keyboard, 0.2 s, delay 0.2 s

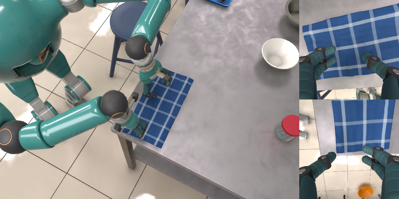R -61 899 308, 12 99 8, 90 -8 -43, 50, tips 0 -34 146, 12 33 147, -12 33 147. L 40 916 459, 32 94 -11, -62 12 -77, 49, tips 0 34 146, 12 -33 147, -12 -33 147. Camera 1723, 0 91 41, 100 0 0

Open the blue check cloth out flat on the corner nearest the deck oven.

R> d1 f4 w8 k1 j2 L> r1 w16 i4 e14 j2
